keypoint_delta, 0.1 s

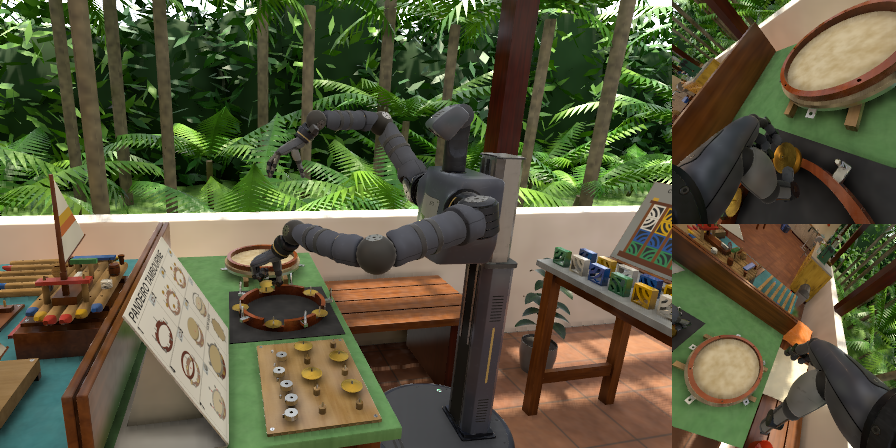R -169 253 1602, 0 100 0, -99 0 -17, 96, tips 15 -12 123, 21 106 124, 4 106 125, -13 107 122, -28 104 102. L -195 551 1287, -2 100 1, 90 3 -44, 22, tips 17 -21 107, 17 -72 108, 6 -44 67, -10 -41 60, -21 -40 54. Base. Camera 581, 1 26 97, 100 -4 0

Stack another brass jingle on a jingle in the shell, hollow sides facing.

R500500500 L500505500487500507513501494t500497499i501504499m500500500r500500500l500500500 B500500500
